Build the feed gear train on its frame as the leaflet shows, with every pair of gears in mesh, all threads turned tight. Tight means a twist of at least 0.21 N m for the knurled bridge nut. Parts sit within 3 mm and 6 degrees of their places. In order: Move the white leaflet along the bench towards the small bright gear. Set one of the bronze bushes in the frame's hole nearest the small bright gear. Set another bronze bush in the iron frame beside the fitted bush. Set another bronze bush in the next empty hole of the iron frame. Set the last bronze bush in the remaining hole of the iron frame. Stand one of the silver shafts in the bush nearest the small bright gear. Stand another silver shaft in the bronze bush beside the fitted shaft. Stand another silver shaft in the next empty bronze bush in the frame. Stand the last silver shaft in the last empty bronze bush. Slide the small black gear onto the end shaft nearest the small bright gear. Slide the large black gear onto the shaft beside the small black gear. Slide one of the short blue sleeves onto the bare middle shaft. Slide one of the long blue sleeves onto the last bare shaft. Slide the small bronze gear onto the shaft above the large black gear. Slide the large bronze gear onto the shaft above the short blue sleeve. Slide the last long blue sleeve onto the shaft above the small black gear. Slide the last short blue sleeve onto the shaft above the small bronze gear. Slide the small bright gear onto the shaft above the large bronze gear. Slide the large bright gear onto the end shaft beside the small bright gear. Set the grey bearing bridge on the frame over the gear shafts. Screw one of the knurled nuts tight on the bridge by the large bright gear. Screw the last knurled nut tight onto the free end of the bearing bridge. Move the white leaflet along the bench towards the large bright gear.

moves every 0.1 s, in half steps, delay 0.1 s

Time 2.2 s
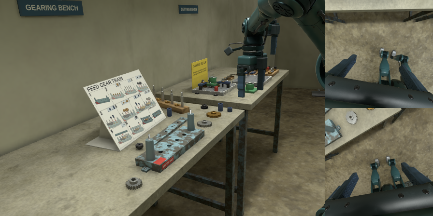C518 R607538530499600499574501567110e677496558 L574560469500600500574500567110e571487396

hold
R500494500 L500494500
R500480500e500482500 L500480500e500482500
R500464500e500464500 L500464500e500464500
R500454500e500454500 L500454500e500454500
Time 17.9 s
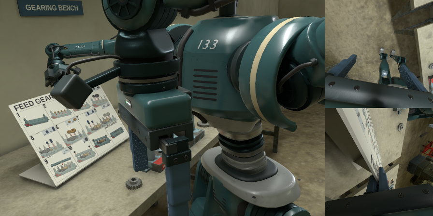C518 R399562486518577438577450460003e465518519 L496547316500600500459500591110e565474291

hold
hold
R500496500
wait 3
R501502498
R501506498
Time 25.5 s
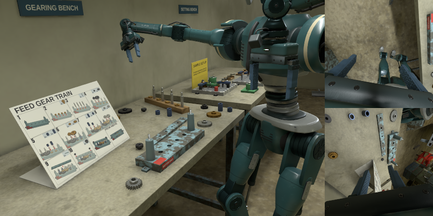C518 R463540596520577439579450464046e524511615 L571547420500600500455500589110e641474398

hold
hold
R501502498 B500500500
R512514503503494503500
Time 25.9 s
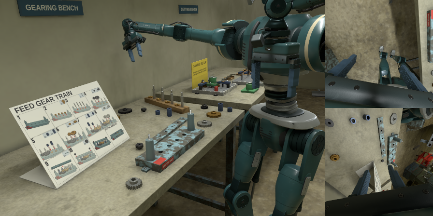C518 R463540597521577439579450464046e525511616 L572547421500600500455500589110e642474399

R526530510508486507500
R540546514513478512500
R549556513516472515500
R554562515517470516500
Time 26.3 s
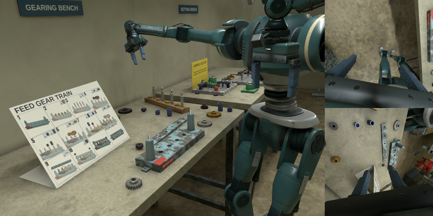C518 R471549600522583450587460472046e533516624 L573547422500600500455500589110e642474399

R555562518517470516500
R553562519517470516500
R553564517517470516500
R552564516517470516500
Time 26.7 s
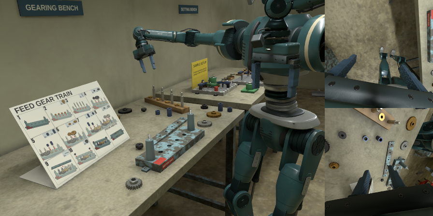C518 R481561604522591464595472486046e546523632 L573547422500600500455500589110e642474400

R552562516516470515500
R551560518516470515500e559534519
R551562518517470516500
R550562516517470516500
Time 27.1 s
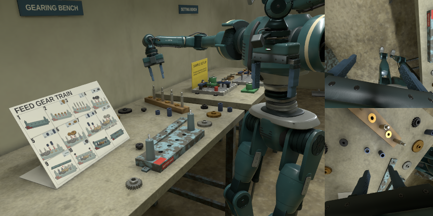C518 R492575608517597480599484505046e558530636 L573547422500600500455500589110e642474400

R552562516517470516500
R550560516517470516500
R549560518517470516500e569520506
R549560518517470516500e566516503
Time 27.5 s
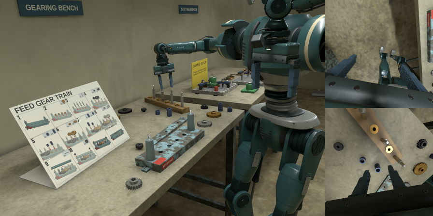C518 R503588611507600497596494526046e572534639 L573547422500600500455500589110e642474400

R546558514516470515500e566512501
R539550511514474512500e556508499
R529542509511480511500
R517538505507490505500
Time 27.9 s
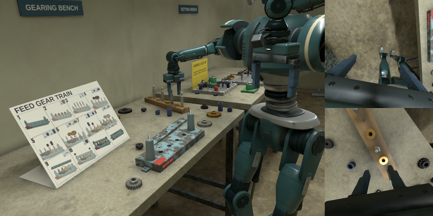C518 R512600614496600509589500545046e585536639 L573547422500600500455500589110e642474400

R510532502
R504518501500500500500
hold
hold
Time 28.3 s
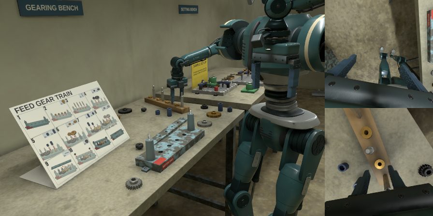C518 R514605615494599510588500548046e585535639 L573547422500600500455500589110e642474399

R500500500
R499504502
R499516508502502501500
R499530513504502501500
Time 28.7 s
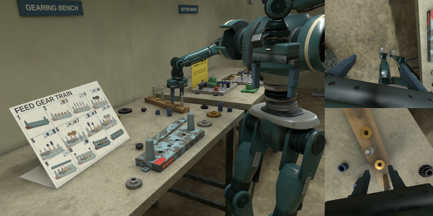C518 R514608616494599511588500547046e585535639 L573547422500600500455500589110e642474399

R501536509e498508499
R500532504
R500518500
hold
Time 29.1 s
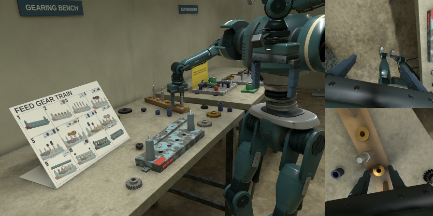C518 R514613617494599512588500547046e584536638 L573547422500600500455500589110e642474400

hold
R500500500500500500460
R500500500500500500460
R500500500500500500460
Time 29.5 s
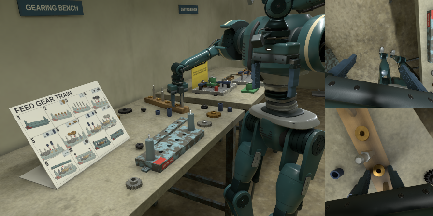C518 R514613617494599512588500547030e584536639 L573547422500600500455500589110e642474400

R500500500500500500465
hold
hold
R500498500
R500482500
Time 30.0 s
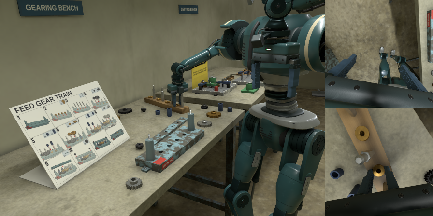C518 R514613617494599512588500547029e584536639 L573547422500600500455500589110e642474400

R500460500
R500440500e515496500
R501426498e516502498
R497410490e506496500
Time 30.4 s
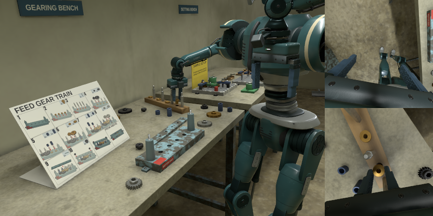C518 R514599617494599512588500547029e587535638 L573547422500600500455500589110e642474400

R494406476500498500500e495496502
R489438442497488501500e469494503
R483476407497480501500e444490505
R481502391497476501500e424490502
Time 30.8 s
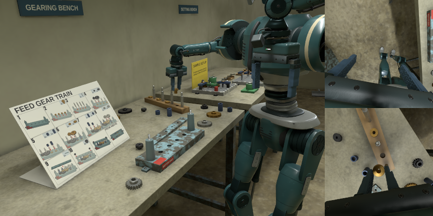C518 R512588605492599510584501554029e581534639 L573547422500600500455500589110e642474400

R480510389495476502500
R480512389494478504500
R483514387495478502500
R481514387495476502500
